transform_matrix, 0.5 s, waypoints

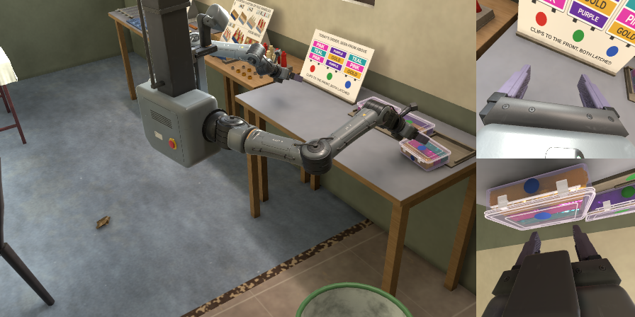R 612 -676 898, 75 -33 -58, 40 91 0, 63. L 703 45 915, 85 -5 -52, 0 -100 9, 90. Base. Camera -932 -1406 1857, 55 64 -54, 73 -68 -6
right matrix: -0.529 0.404 0.746 0.612 0.235 0.915 -0.329 -0.676 -0.816 0.001 -0.578 0.898; gripper: 0.063
left matrix: 0.525 0.001 0.851 0.703 0.081 -0.996 -0.049 0.045 0.847 0.095 -0.523 0.915; gripper: 0.090
base: 0.000 0.000 0.000

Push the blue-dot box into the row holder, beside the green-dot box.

right matrix: -0.520 0.213 0.827 0.514 0.116 0.977 -0.179 -0.678 -0.846 0.003 -0.533 0.862; gripper: 0.072
left matrix: 0.521 -0.003 0.853 0.704 0.078 -0.996 -0.051 0.045 0.850 0.093 -0.519 0.915
